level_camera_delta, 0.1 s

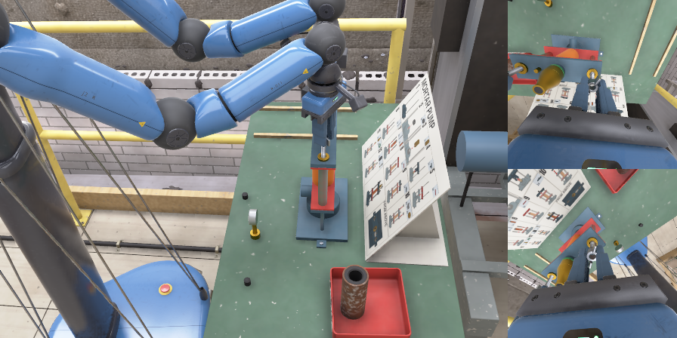R 94 726 861, 0 100 0, -62 0 -78, 18. L 115 726 1021, 0 100 -1, 23 1 97, 18. Base. Camera 1048, -5 68 73, 100 8 0

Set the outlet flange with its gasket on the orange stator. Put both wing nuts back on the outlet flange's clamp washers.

R500505499500500500491 L500505500500501500491 B500500500
